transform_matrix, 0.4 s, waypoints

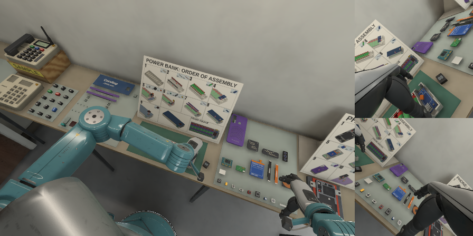R 400 -430 1007, 0 0 -100, 100 0 0, 96, tips 15 -12 123, 21 106 124, 4 106 125. L 470 -104 916, 0 0 -100, -98 21 0, 64, tips 15 6 125, 16 -103 125, 6 -43 75. Base. Camera 202 -95 1620, 50 13 -86, 33 -94 5
right matrix: 0.000 1.000 0.002 0.400 1.000 0.000 -0.001 -0.430 -0.001 0.002 -1.000 1.007; gripper: 0.096; thumb: 0.015 -0.012 0.123; index: 0.021 0.106 0.124; middle: 0.004 0.106 0.125
left matrix: -0.209 -0.978 0.003 0.470 -0.978 0.209 -0.002 -0.104 0.001 -0.003 -1.000 0.916; gripper: 0.064; thumb: 0.015 0.006 0.125; index: 0.016 -0.103 0.125; middle: 0.006 -0.043 0.075
base: 0.000 0.000 0.000

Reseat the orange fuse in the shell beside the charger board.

left gripper: 0.038; thumb: 0.015 -0.014 0.125; index: 0.015 -0.085 0.126; middle: 0.006 -0.043 0.074
